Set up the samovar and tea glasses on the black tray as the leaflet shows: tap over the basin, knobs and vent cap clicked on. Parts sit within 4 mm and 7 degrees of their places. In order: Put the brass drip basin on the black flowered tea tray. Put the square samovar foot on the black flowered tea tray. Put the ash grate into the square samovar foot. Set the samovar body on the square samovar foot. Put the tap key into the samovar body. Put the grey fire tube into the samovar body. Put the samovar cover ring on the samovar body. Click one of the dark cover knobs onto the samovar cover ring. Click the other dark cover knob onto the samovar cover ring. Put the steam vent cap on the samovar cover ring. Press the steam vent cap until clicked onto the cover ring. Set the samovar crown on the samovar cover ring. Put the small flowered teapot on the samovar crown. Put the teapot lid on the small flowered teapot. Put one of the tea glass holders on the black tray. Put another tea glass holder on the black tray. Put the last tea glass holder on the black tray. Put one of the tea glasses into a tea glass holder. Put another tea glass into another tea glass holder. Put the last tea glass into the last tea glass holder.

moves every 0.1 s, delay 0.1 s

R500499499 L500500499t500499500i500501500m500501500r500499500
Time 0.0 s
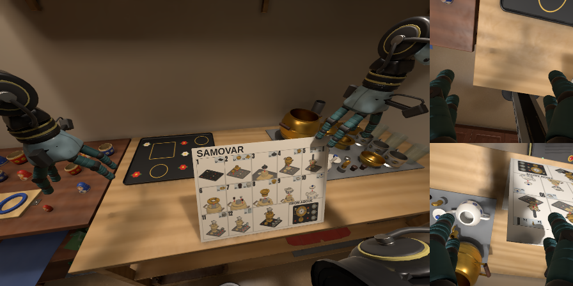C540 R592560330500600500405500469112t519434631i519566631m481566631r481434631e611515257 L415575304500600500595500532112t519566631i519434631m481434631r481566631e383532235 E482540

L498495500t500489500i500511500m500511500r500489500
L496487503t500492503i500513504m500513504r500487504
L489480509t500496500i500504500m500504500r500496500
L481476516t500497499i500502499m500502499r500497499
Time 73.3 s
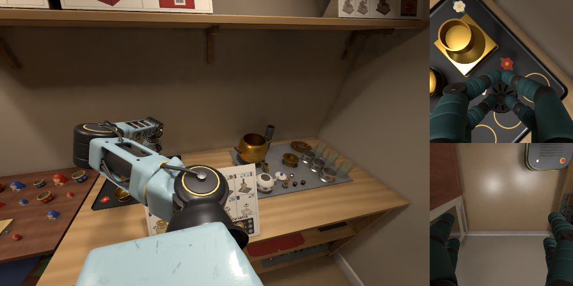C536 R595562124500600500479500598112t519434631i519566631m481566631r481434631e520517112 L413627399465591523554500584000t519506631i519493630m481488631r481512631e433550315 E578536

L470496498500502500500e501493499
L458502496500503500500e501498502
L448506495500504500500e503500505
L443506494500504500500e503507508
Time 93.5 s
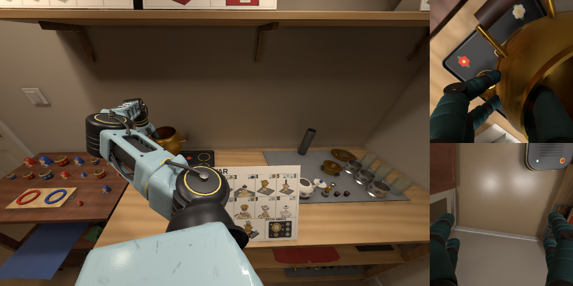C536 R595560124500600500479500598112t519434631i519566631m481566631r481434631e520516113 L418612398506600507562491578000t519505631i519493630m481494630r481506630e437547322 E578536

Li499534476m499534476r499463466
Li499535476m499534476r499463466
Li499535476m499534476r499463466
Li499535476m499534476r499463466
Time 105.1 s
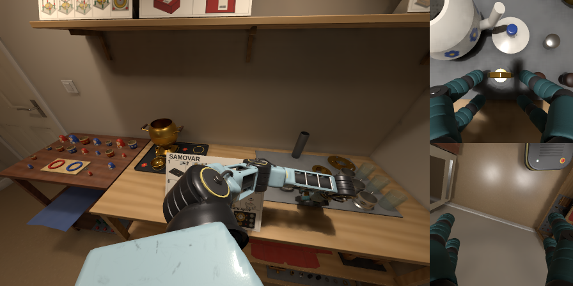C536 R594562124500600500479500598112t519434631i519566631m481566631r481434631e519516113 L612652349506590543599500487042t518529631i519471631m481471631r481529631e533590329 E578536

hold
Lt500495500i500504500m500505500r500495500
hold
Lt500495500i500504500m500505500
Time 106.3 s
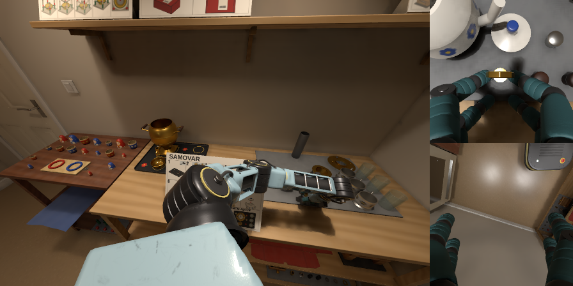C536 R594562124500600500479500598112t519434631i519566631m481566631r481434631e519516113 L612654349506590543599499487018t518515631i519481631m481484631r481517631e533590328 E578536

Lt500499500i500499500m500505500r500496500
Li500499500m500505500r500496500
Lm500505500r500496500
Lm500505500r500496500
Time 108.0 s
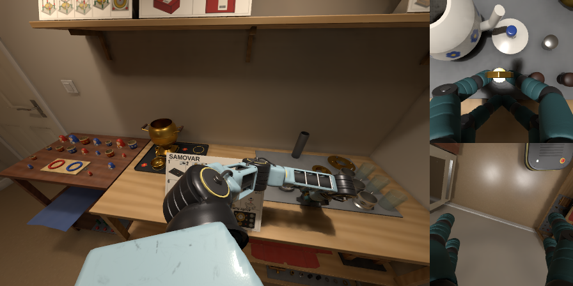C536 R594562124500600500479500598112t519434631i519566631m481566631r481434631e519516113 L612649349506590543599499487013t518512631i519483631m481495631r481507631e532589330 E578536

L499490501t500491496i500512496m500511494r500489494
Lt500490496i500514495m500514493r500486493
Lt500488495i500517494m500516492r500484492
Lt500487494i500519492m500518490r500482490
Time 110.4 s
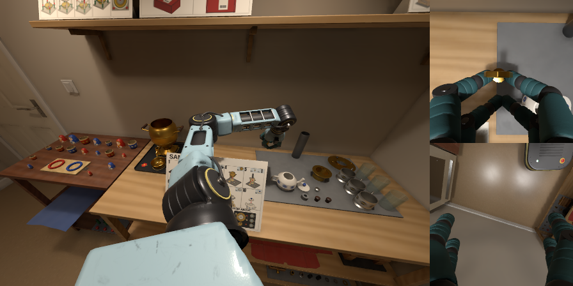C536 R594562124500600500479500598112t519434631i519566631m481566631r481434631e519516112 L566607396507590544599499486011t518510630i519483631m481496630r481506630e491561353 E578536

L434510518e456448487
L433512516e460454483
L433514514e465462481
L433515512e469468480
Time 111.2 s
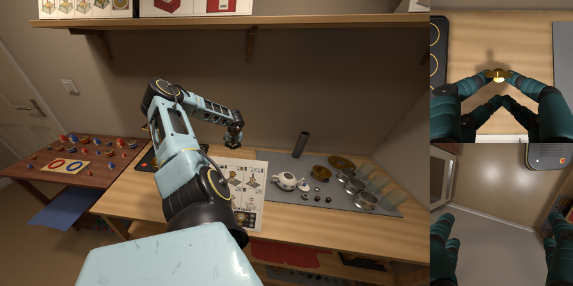C536 R595561124500600500479500598112t519434631i519566631m481566631r481434631e520516113 L525616406507590544599500486011t518510630i519483631m481496630r481506630e465532342 E578536

L432513509t500486494
L432513509t500489496i500521491m500519490r500481490
L432512508t500487494i500523489m500521487r500479488e479499485
L432510508t500486494i500524489m500522487r500478488e477504485
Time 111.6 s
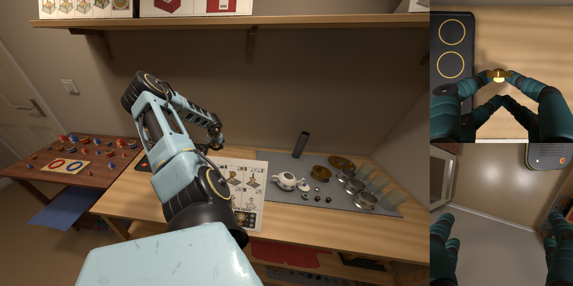C536 R595561124500600500479500598112t519434631i519566631m481566631r481434631e520516113 L499622410507590544599499486012t518511631i519483631m481496631r481506630e458528336 E578536

L431508507r500478487
L431506506
L431504506
L431502505
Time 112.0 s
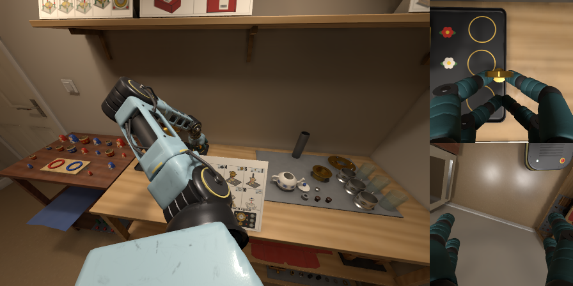C536 R595561124500600500479500598112t519434631i519566631m481566631r481434631e520516113 L476625412507590544599499486011t518511631i519483630m481496630r481506630e450530331 E578536

L431500503
L431497501t500490496i500517493m500516491r500485492
L432493499t500494498i500511496m500510495r500490496
L432490498
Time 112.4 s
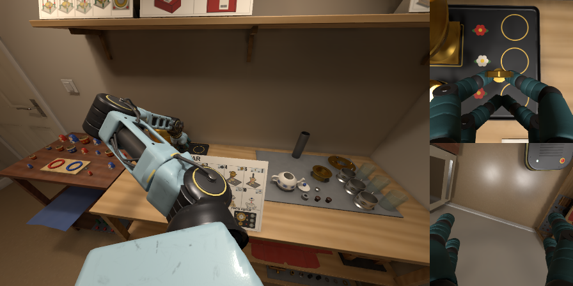C536 R595561124500600500479500598112t519434631i519566631m481566631r481434631e520516113 L452625413507590544599499486012t518511631i519483630m481496631r481506630e441537324 E578536

L432489497t500492497i500513495m500512494r500488494e482524480
L433489496t500490496i500516494m500515492r500485492
L436490496t500488495i500518493m500517491r500483491
L443493497t500487494i500520491m500519489r500481489
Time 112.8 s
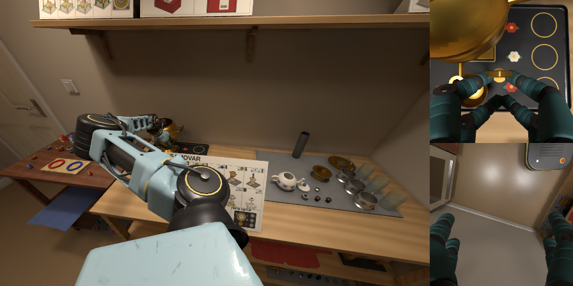C536 R595561124500600500479500598112t519434631i519566631m481566631r481434631e520516113 L429621413507590544599499486012t518512631i519483630m481496631r481507630e434545317 E578536

L454497498t500485493i500522490m500521487r500479488
L469500498i500524489m500522486r500478487
L484500499
hold
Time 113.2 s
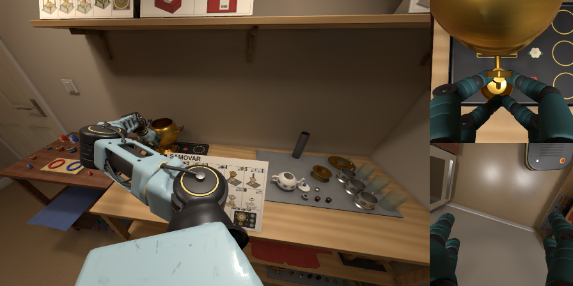C536 R595561124500600500479500598112t519434631i519566631m481566631r481434631e520516113 L414620412507590544599499486011t518511631i519483630m481496630r481506630e434552317 E578536

hold
hold
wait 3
L501499500
hold
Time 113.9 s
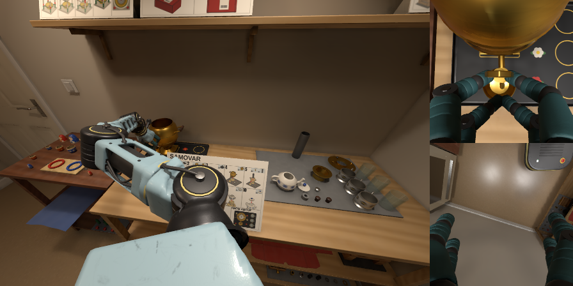C536 R595561124500600500479500598112t519434631i519566631m481566631r481434631e520516113 L413620412507590544599500486011t518511631i519484630m481496630r481506630e434552317 E578536

hold
L501502500501501501500
L501505500502501501500
L501509500
L501512500
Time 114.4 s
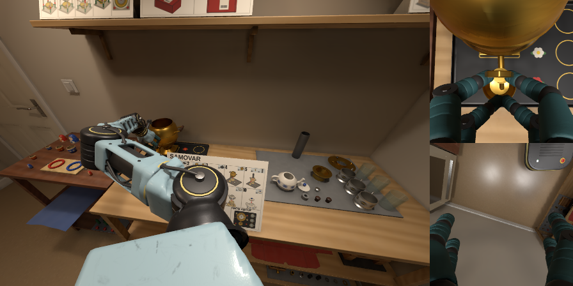C536 R595561124500600500479500598112t519434631i519566631m481566631r481434631e520516113 L413621412506589545599501485011t518511631i519484630m481496630r481506630e434553317 E578536

L501516500
L500518500
L500517500
L500514500
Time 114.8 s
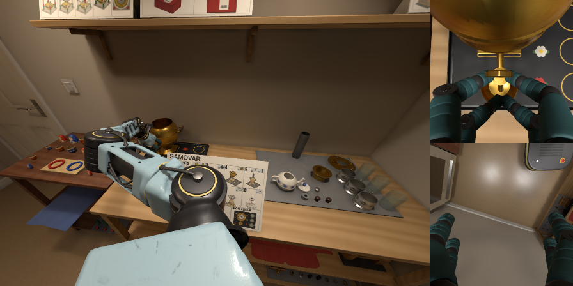C536 R595562124500600500479500598112t519434631i519566631m481566631r481434631e520516113 L413627412506589545599501485011t518511631i519484630m481496630r481506630e434556318 E578536

L500509500t500488495i499520491m500519489r500481490
L499504499t500493497i499513495m500512494r500488494
L498501499t500494498i499511496m500510496r500490496
L498501500t500493498i499512496m500511495r500489495
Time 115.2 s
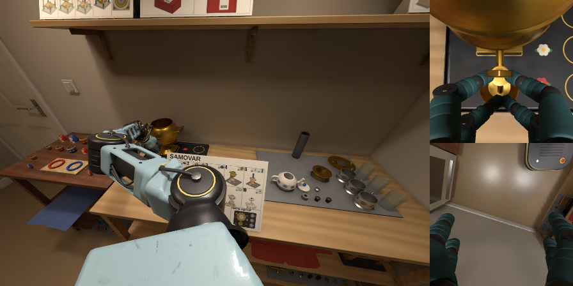C536 R595562124500600500479500598112t519434631i519566631m481566631r481434631e520516113 L413630412506589545599501485012t518511631i519484630m481496630r481507630e434558319 E578536

L498501501i499510496m500510495r500490496
Li499512495m500511494r500488494
L500500500t500490496i499514494m500514492r500486493
L501501500t500489495i499517493m500516491r500484491
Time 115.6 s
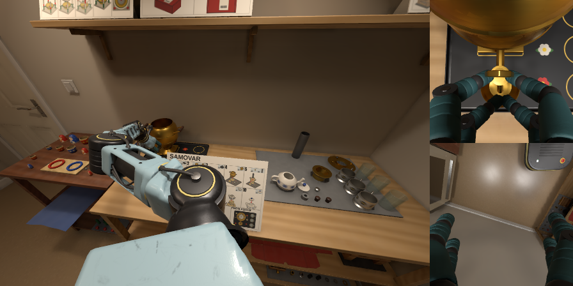C536 R595562124500600500479500598112t519434631i519566631m481566631r481434631e520516113 L413630412506589545599501485012t518512631i519483630m481496631r481507631e434558319 E578536

Lt500487495i499519492m500518490r500482490
Lt500493498i499512496m500511495r500489495
L501500500t500491497i499514495m500513493r500487494
Lt500489495i499517493m500516491r500484492
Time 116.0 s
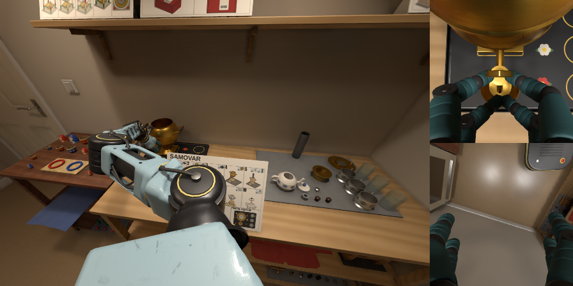C536 R595562124500600500479500598112t519434631i519566631m481566631r481434631e520516113 L413630412506589545599501485012t518512631i519483630m481496631r481507630e434558319 E578536

Lt500488495i499519492m500518490r500482491
Lt500489495i499517493m500516491r500484492
Lt500495498i499509497m500508496r500492496
Lt500501500i500501500m500499500r500501500
Lt500502500i500498500m500498500r500502500
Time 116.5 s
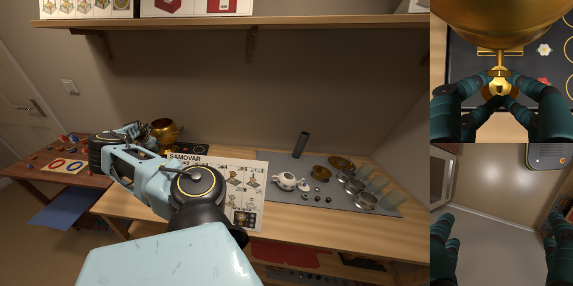C536 R595562124500600500479500598112t519434631i519566631m481566631r481434631e520516113 L413630412506589545599501485012t518511631i519483630m481496631r481507631e434558319 E578536

Lt500504500i500496500m500496500r500504500
Lt500510500i500489500m500485500r500513500
Lt500519500i500480500m500478500r500519500
Lt500514500i500487500r500517500
Lt500507500i500496500
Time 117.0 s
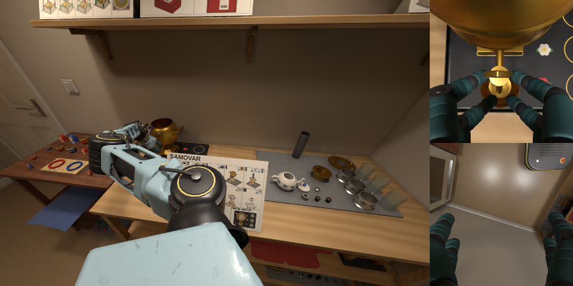C536 R595561124500600500479500598112t519434631i519566631m481566631r481434631e520516113 L413630412506589545599501485032t518522631i519473631m481484631r481518631e434558319 E578536

Li500504500
hold
L500494500i500503500m500499500r500501500
L500484500r500501500
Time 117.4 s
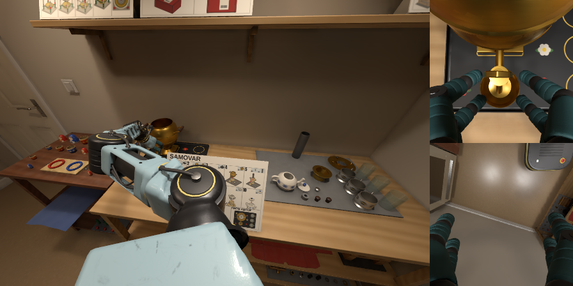C536 R595561124500600500479500598112t519434631i519566631m481566631r481434631e520516113 L413630412506589545599501485043t518529631i519470631m481472631r481528631e434558319 E578536

L502470500
L505456502499500500500
L510448506498500500500
L517445512498500500500
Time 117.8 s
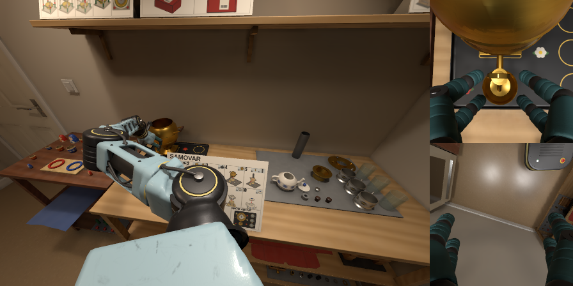C536 R595561124500600500479500598112t519434631i519566631m481566631r481434631e520516113 L413622412506589545599501485042t518529631i519471631m481472631r481529631e434553318 E578536

L525446518t500510500i500491500m500490500r500510500
L532449523499500500500
L536453526m500491500
L540457528
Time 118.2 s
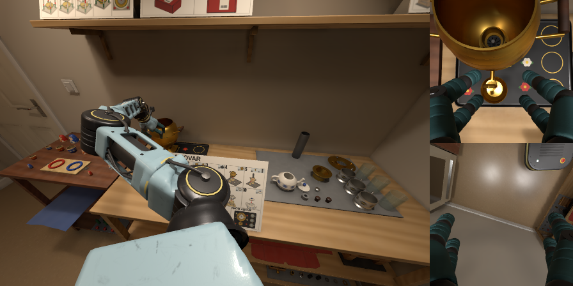C536 R595562124500600500479500598112t519434631i519566631m481566631r481434631e520516113 L420603418506590543599501485054t518536631i519466631m481466631r481535631e437543321 E578536

L543462529i500498500
L546466529
L550473527
L555481525
